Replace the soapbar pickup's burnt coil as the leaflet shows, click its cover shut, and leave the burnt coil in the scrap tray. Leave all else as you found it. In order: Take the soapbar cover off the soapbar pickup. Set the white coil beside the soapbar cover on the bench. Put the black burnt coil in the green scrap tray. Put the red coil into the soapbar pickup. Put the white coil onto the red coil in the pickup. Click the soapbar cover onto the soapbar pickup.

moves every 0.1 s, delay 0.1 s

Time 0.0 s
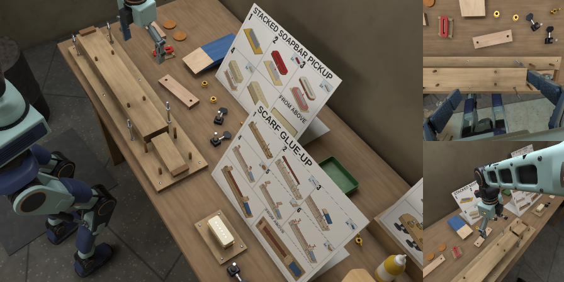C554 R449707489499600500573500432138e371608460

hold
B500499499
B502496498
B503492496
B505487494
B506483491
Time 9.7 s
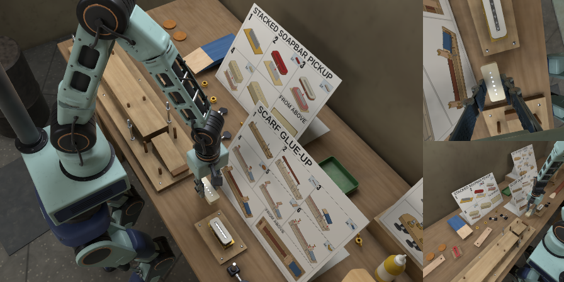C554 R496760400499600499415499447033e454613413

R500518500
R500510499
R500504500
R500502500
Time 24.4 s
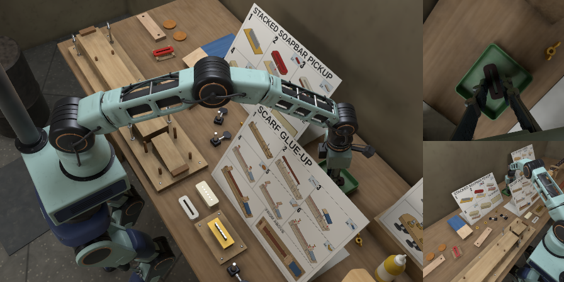C554 R591765412514599499494500400028e499664415

hold
R500501500500499500517
hold
R500501500500500500500
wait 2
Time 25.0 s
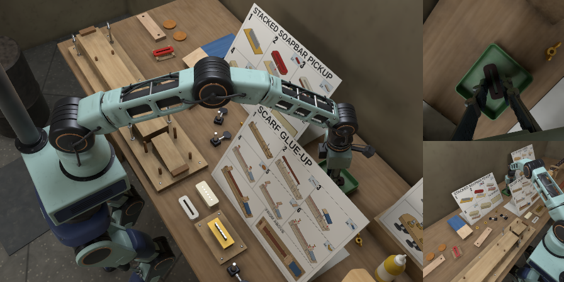C554 R591765412514599499495500400031e499664415

hold
hold
hold
R500495500
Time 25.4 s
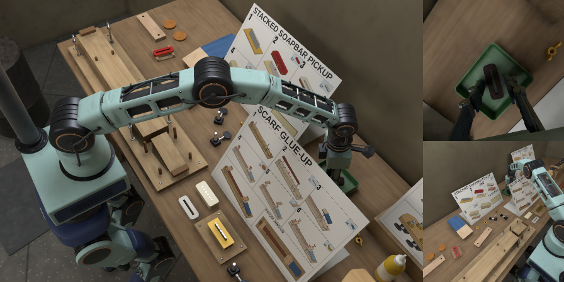C554 R591765412514599499495500400045e499664415

R500485500
R498472501
R495460504
R488454510500499501500
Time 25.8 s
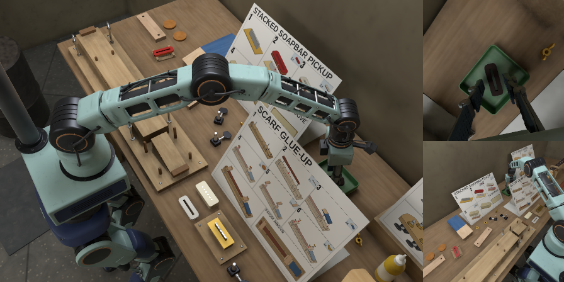C554 R591756413514599499495500400045e496657416

R480455517500498501500
R473461523500497501500
R469465527500496502500
R466470530500496502500
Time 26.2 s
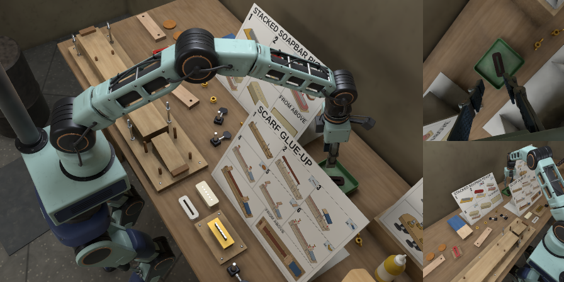C554 R581738421514599500498500400045e486640420

R464477532499496502500
R462483535499496502500
R462491537500497502500
R461498538500497503500
